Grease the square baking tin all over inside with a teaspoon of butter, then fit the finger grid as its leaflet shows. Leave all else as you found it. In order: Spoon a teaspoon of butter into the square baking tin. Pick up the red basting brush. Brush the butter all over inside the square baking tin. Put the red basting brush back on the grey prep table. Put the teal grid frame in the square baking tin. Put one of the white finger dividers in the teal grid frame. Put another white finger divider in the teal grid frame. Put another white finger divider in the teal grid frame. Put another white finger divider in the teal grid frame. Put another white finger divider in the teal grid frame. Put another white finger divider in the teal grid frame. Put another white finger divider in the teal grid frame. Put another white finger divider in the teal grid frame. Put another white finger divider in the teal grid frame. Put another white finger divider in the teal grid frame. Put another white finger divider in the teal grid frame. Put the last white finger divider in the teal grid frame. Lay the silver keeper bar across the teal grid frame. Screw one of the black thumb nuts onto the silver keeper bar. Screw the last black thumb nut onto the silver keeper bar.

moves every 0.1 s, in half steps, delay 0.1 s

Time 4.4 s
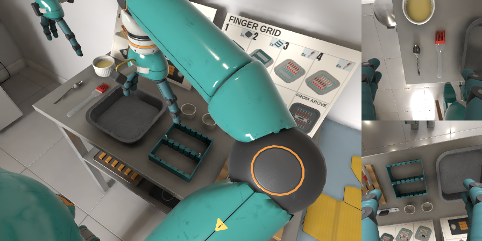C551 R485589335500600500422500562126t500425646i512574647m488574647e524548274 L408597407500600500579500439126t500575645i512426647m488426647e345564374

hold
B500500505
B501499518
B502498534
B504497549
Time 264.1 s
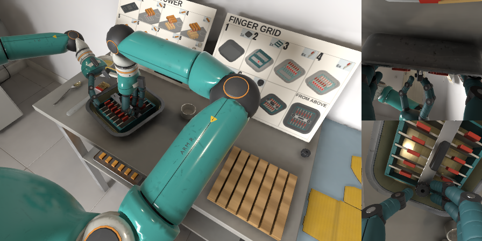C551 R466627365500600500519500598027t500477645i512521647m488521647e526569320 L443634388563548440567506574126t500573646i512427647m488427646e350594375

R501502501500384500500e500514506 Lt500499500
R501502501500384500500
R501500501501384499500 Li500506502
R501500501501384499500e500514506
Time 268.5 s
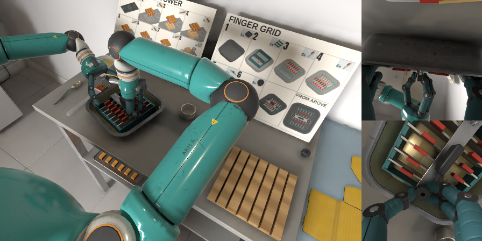C551 R466631365500600500522500598014t500484644i512516646m488514645e527573321 L443634388563548439567506574126t500574646i512427647m488427646e350594375

R497502503499618501500
R497502503500618500500
R497502503500618500500
R499502504499618501500e493480496
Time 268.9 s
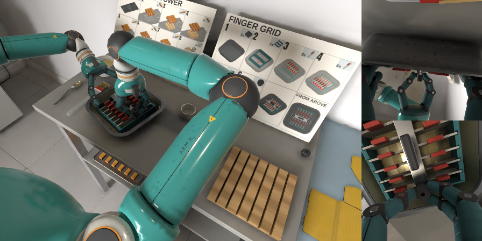C551 R466631365500600500589500545014t500484644i512516646m488515645e526569320 L443634388563549439567506574126t500574646i512427647m488427646e350594375

R499502504499620501500 Lt500499500
R500502503500596500500t500510496i500492497m500493497
R500500503500548500500t500501500i500499500m500499500
R500498503500510500500t500499500i500501500m500501500 Li500505502
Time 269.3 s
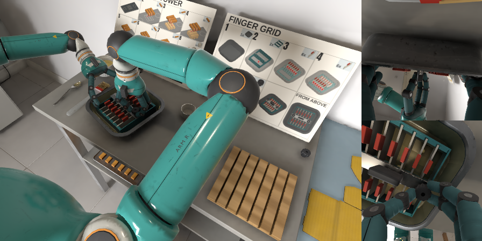C551 R466631365500600500596500471015t500484644i512517646m488515645e525566320 L443634388563548439567506574126t500574645i512427647m488427646e350594375

R499494501500494500500t500497500i500502500m500502500 Lt500498501
R500492500500470500500i500502500m500503500
R500488500500426500500
R501488501500396500500e504508501
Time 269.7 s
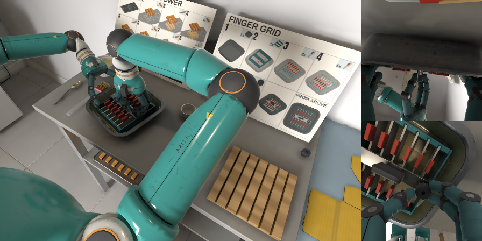C551 R466629365500600500599500487021t500481644i512520647m488518646e525566320 L443634388563548439567506574126t500574646i512427647m488427646e350594375

R501490501500386500500e503510503 Lt500498501
R501494499501384499500e504510501
R501498499501384499500t500498500i500501499m500501500
R503498500500384500500t500498501i500502500m500502501
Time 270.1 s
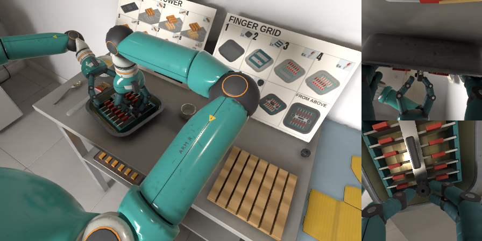C551 R466627365500600501575500566021t500481644i512520647m488519646e525568320 L443634388563548439567506574126t500574646i512427647m488427646e350594375

R501502501500384500500t500497501 Lt500498501
R501502501501384499500m500502501e501514504
R501500501501384499500
R501500501500384500500m500501500
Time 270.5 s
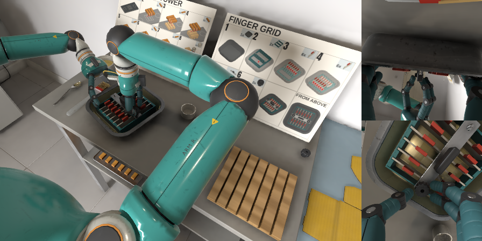C551 R466627365500600501497499600026t500478645i512521647m488521647e526572321 L443634388563548439567506574126t500574646i512427647m488427646e350594375

R501502501500384500500e500514506
R501500501501386499500 Lt500499500
R501500501501384499500
R501502501500384500500e501516504
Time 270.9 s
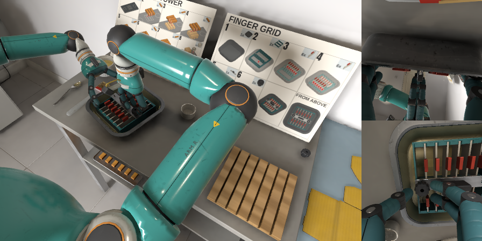C551 R466627365500600501421499562027t500478645i512521647m488521647e527576322 L443634388563548439567506574126t500574646i512427647m488427646e350594375

R500502503500384500500
R500500503501384499500
R500500503501384499500e496512507
R500500503501384499500
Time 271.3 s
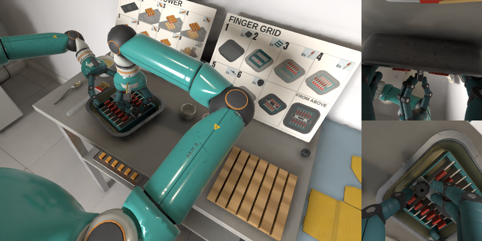C551 R466627365500600500402500479027t500478645i512521647m488521647e527580323 L443634388563548439567506574126t500574646i512427647m488427646e350594375

R499500501501384499500e500510503
R499502501500384500500
R499500501500384500500
R499502501501384499500e500510503
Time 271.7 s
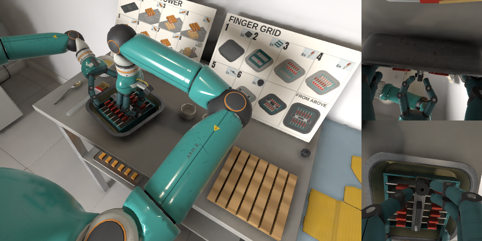C551 R466627366499600500454500411027t500478645i512521647m488521647e527582324 L443634388563548439567506574126t500574646i512427647m488427646e350594375

R499504501501384499500 Li500505501
R499508501501384499500
R500514500500386500500e499516504 Li500505501
R500516500500404500500t500504500i500495500m500495500e503512500 Lt500498501
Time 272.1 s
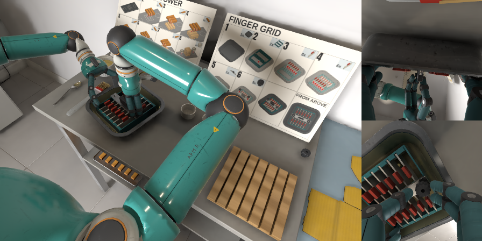C551 R466629366500600500538500408027t500478645i512521647m488521647e526585325 L443634388563548439567506574126t500574646i512427646m488427646e350594375

R500512500501444499500 Li500505502
R499508501500476500500t500504500i500495500m500495500
Rt500504500i500496500m500496500
Rt500505498i500496498m500495498
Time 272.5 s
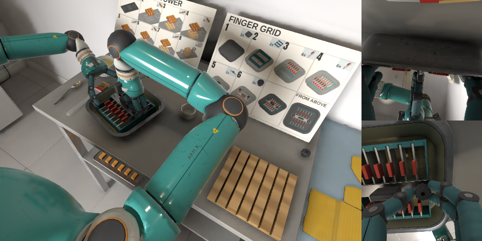C551 R466631365500600500570500428018t500482645i512517647m488517647e527588325 L443634388563548439567506574126t500574646i512427646m488427646e350594375

Rt500513495i500490496m500490496
Rt500518492i500485494m500485494
Rt500516493i500487495m500487495
R500500500500506500500t500516493i500486495m500487495
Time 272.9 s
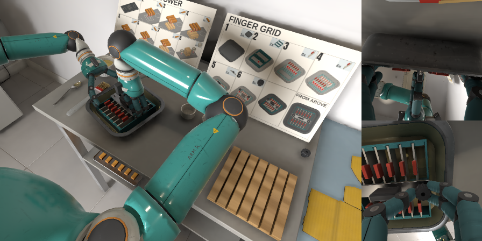C551 R466631365500600500569500428014t500484645i512516646m488515646e527588325 L443634388563548439567506574126t500574646i512427646m488427646e350594375

R501502501500544500500
R501502501500590500500 Lt500499500
R501502501500614500500t500515494i500488496e504488496
R501502501500618500500
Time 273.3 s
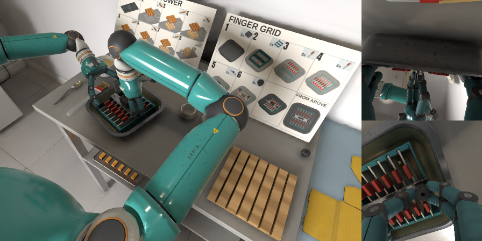C551 R466631366500600500531500405014t500484645i512515646m488515646e527587325 L443634388563548439567506574126t500574646i512427646m488427646e350594375

R501502501499618501500 Li500505503
R501502501499618501500m500489496e503490497 Li500505503
R501502501499618501500t500514494
R500504500499618501500e503486494 Lt500498501
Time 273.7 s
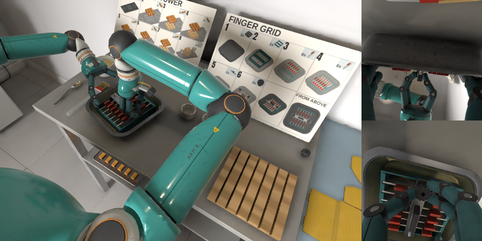C551 R466631366500600500446500416014t500484645i512515646m488515646e527585324 L443634388563549439567506574126t500574645i512427647m488427646e350594375

R501502499499618501500
R500502500499618501500i500489496
R500502500497618500500e501488496 Lt500498501i500505501
R499502499499618499500
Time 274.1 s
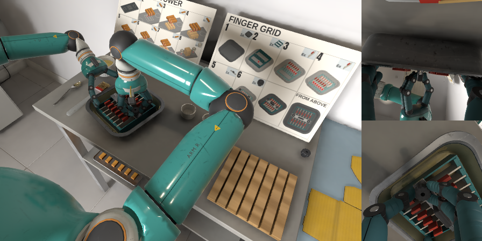C551 R467631365500600500401500489014t500484645i512515646m488515646e528582323 L443634388563548439567506574126t500573646i512427647m488427646e350593375

R499502499500618500500
R499502499499618501500e499484496 Li500505501
R497504500499618501500
R497502500499618501500
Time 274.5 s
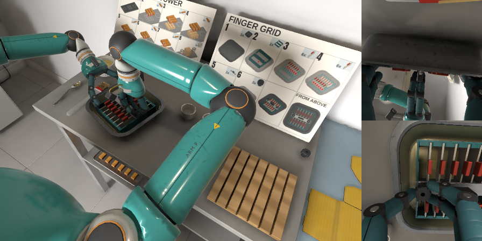C551 R467631365500600500429500571014t500484645i512515646m488514646e528579323 L443634388563548439567506574126t500573646i512427646m488427646e350594375

R499502501499618501500
R499504501499620501500e497484497
R499504501499620499500t500513495m500490497
R499502501499618499500 Li500505502
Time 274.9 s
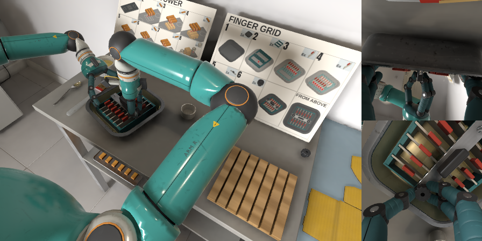C551 R466631365500600500511500599014t500483645i512515646m488514646e527576322 L443634388563549439567506574126t500573646i512427646m488427646e350594375

R497502503499618501500e496480496
R497504503500618503500
R497502503500618500500i500491497m500491497
R499502501500618500500 Lt500499500
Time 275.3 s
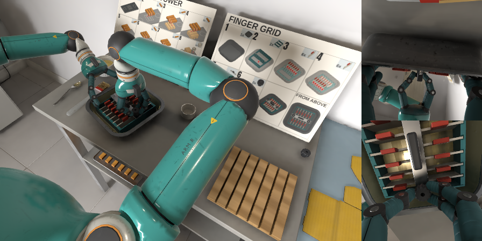C551 R466631365500600500584500554014t500483645i512515646m488515646e526572321 L443634388563549439567506574126t500573646i512427646m488427646e350594375

R499504504499618501500e496484496
R500504503499614501500t500510496i500492497m500493497
R500502503500574500500t500504499i500497499m500497499
R500500503t500499500i500501500m500501500
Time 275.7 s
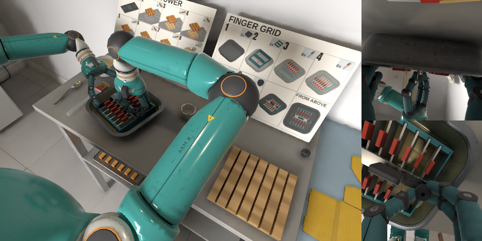C551 R466631365500600500597500474015t500483645i512515646m488515646e525569320 L443634388563548439567506574126t500574645i512427646m488427646e350594375

R500496503500498500500t500498500i500502500m500502500 Lt500498501
R500494500500484500500t500497500i500503500m500503500
R500490500500448500500t500497500i500503500m500503500
R500486500500408500500t500497500m500503500e501504501
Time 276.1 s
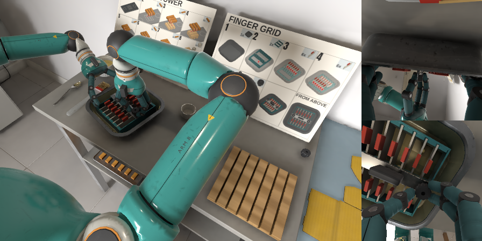C551 R466630365500600500599500487021t500480645i512519646m488518647e525569320 L443634388563548439567506574126t500573646i512427646m488427646e350594375

R500488500500388500500t500499500e503504500 Lt500498501
R500492500500386500500t500499500i500502500m500502500 Li500504502
R503496500501386499500t500499500
R503500500501384499500
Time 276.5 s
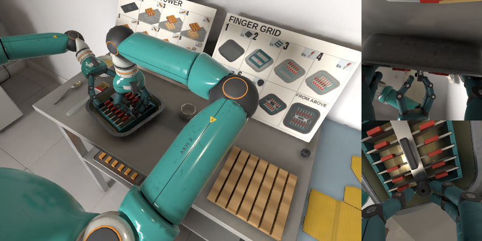C551 R466628365500600500582500558025t500479645i512520647m488521647e526570321 L443634388563548439567506574126t500573646i512427647m488427646e350594375

R503502500500384500500m500501500e506518503
R501500501500384500500t500499500 Li500505502
R501500501501384499500
R501502501501384499500e501514504
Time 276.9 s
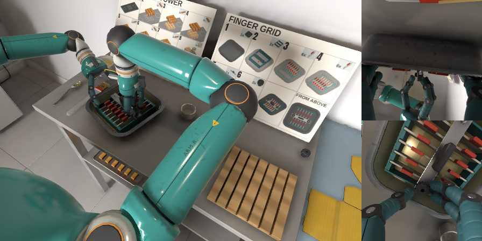C551 R466628365500600500508500600027t500478645i512521647m488521647e527574322 L443634388563548439567506574126t500573646i512427647m488427646e350594375

R501502501500384500500 Lt500499500
R501500501500384500500e501508501
R501502501501384499500 Li500505502
R500500503501384499500
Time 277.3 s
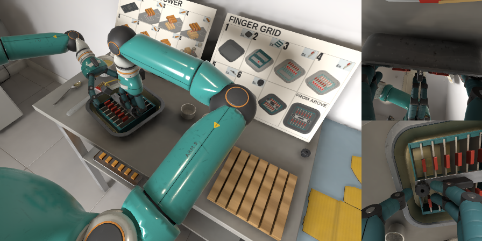C551 R466628365500600500429499570027t500477645i512521647m488522647e527577322 L443634388563548439567506574126t500573646i512427647m488427646e350594375

R500500503500384500500
R500500503500384500500e497512506
R500500503501384499500
R500502503501384499500 Lt500498501
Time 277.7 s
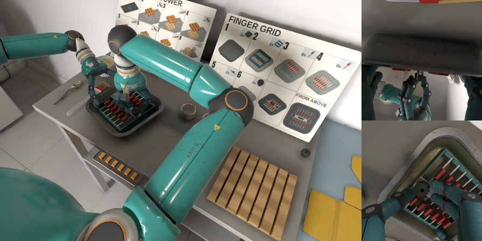C551 R466628365500600500402500479027t500477645i512521647m488522647e527581324 L443634388563548439567506574126t500573646i512427647m488427646e350594375

R500502503501386499500e499512504
R500500500501384499500
R497500500500384500500
R499502501500384500500e500508503
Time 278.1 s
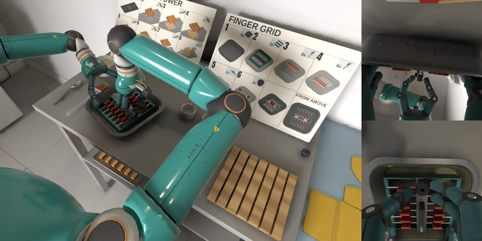C551 R466628365500600500453500411027t500477645i512521647m488522647e527585325 L443634388563548439567506574126t500573646i512427647m488427646e350594375

R500502503501384499500 Li500505501
R500504500501384499500
R497512500500384500500
R499516501500390500500t500503500i500497500m500497500e501514501
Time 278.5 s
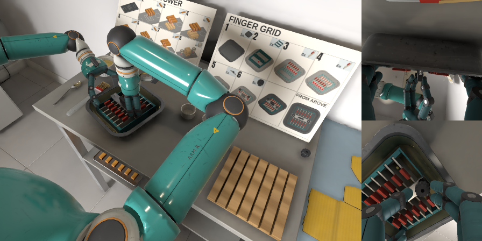C551 R466628365500600500528500404027t500477645i512521647m488522647e526586325 L443634388563548439567506574126t500573646i512427646m488427646e350594375

R500514500501422499500t500504500i500495500m500495500
R500508500501462499500m500495500
R500506500500488500500t500504500i500495500m500495500 Li500505502
Rt500499500i500499500m500499500
